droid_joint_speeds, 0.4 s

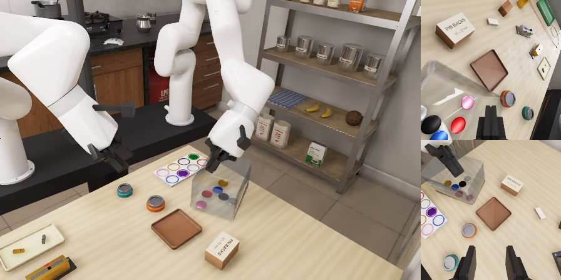R joints -62 51 109 120 123 -49 -163, 487 -164 980, 38 45 -81, 77 -64 0, 37. L joints -7 15 26 120 56 41 -55, 554 70 899, 8 -69 -72, -51 -65 56, 0. Camera 1045 -421 1399, -61 59 -52, 66 75 7

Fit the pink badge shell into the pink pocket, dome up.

[-0.01, 0.11, 0.04, -0.03, -0.05, -0.10, -0.03, 0.58, -0.12, 0.12, 0.15, -0.09, -0.07, 0.02, 0.01, 1.00]
